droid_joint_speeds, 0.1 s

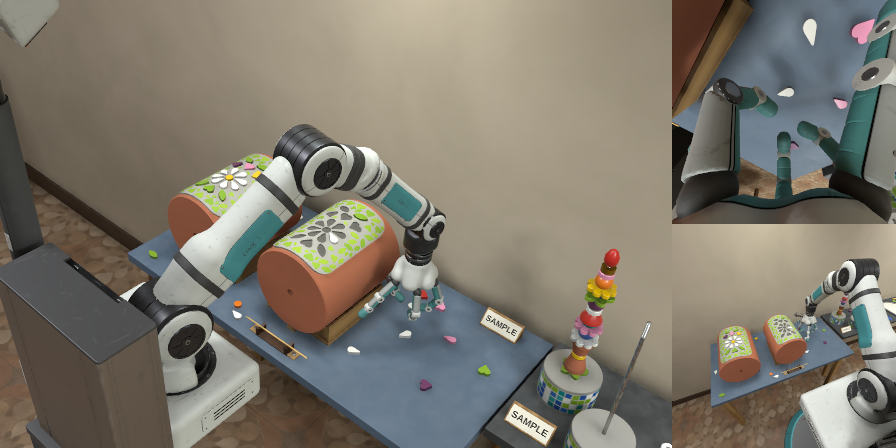R joints 11 47 88 1 46 87, 640 -103 91, -3 2 -100, -15 -99 -2, 34, tips 0 -25 132, 113 -37 129, 15 20 133, -15 20 133, -113 -36 129. Torso joints 649. Base. Camera -457 -771 1298, 61 50 -61, 66 -75 4

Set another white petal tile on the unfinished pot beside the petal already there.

[0.03, 0.22, 0.10, 0.00, -0.42, -0.24, 0.78, 0.000, 0.000, 0.000, 0.000, 0.000, 0.000, 0.000, 0.000, 0.000, 0.000, 0.000, 0.000, 0.000, 0.000, 0.000, 0.000, 0.000, 0.000, 0.00]
